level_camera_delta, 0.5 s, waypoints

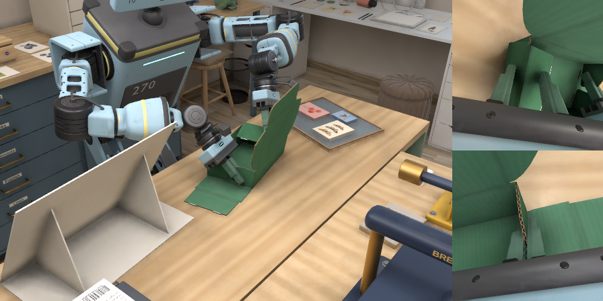R 39 782 1150, 62 70 -35, -49 0 -87, 2. L 133 741 1342, 10 84 -53, -43 -44 -79, 36. Base. Camera 808, 0 52 86, 100 0 0

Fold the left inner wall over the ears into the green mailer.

R501511500500500499498 L497510497505494480499 B500500500
